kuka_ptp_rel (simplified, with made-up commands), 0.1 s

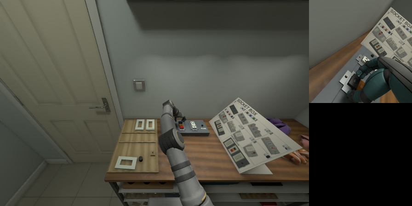R joints -27 63 -46 52 2 68 97, 639 -45 83, 16 -1 -99, -1 -100 1, 37, tips 14 14 105, 20 64 106, 7 64 105. Torso joints 536. Base. Camera 29 159 677, 82 0 -57, 0 -100 0

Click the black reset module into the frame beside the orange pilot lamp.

PTP_REL {A1 0.06, A2 0.52, A3 0.17, A4 -0.41, A5 0.04, A6 0.21, A7 0.19}
GRIP(36.4)
